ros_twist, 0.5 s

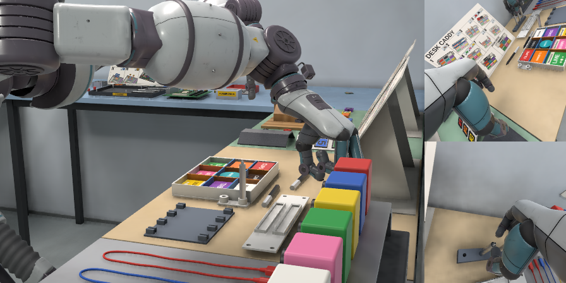R 898 -159 92, 2 -2 -100, 86 -51 3, 12, tips 24 35 133, 26 82 135, 9 54 92. L 633 391 154, 0 0 -100, -81 59 0, 50, tips 21 -10 153, 21 -106 155, 9 -54 93. Base. Camera 1042 -1148 406, -33 91 -23, 94 34 -2

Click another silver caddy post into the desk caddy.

right_twist: {linear: {x: 0.000, y: 0.001, z: -0.049}, angular: {x: 0.00, y: 0.00, z: 0.00}}
right_gripper: {position: 0.012}
right_thumb: {thumb_x: 0.000, thumb_y: 0.000, thumb_z: 0.000}
right_index: {index_x: 0.000, index_y: 0.000, index_z: 0.000}
right_middle: {middle_x: 0.000, middle_y: 0.000, middle_z: 0.000}
left_twist: {linear: {x: 0.000, y: 0.000, z: 0.000}, angular: {x: 0.00, y: 0.00, z: 0.00}}
left_gripper: {position: 0.050}
left_thumb: {thumb_x: 0.000, thumb_y: 0.000, thumb_z: 0.000}
left_index: {index_x: 0.000, index_y: 0.000, index_z: 0.000}
left_middle: {middle_x: 0.000, middle_y: 0.000, middle_z: 0.000}
cmd_vel: {linear: {x: 0.000, y: 0.000}, angular: {z: 0.000}}
